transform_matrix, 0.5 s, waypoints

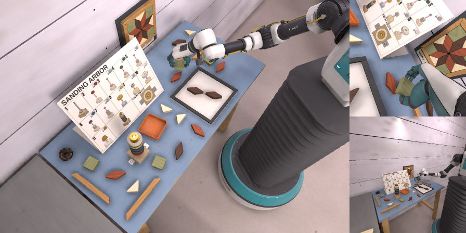R 447 -480 76, -6 -12 -99, 88 -48 0, 46, tips 15 17 125, 24 78 125, 6 78 125, -10 41 59, -22 41 53. Base. Camera 810 260 1051, -21 -43 -88, -92 38 3
matrix: 0.478 0.876 -0.060 0.447 0.868 -0.482 -0.119 -0.480 -0.133 0.005 -0.991 0.076; gripper: 0.046; thumb: 0.015 0.017 0.125; index: 0.024 0.078 0.125; middle: 0.006 0.078 0.125; ring: -0.010 0.041 0.059; little: -0.022 0.041 0.053
base: 0.000 0.000 0.000

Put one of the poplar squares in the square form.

matrix: 0.801 0.587 -0.115 0.383 0.581 -0.810 -0.081 -0.411 -0.141 -0.002 -0.990 0.072; gripper: 0.032; thumb: 0.015 0.022 0.124; index: 0.024 0.075 0.125; middle: 0.007 0.075 0.124; little: -0.021 0.041 0.054
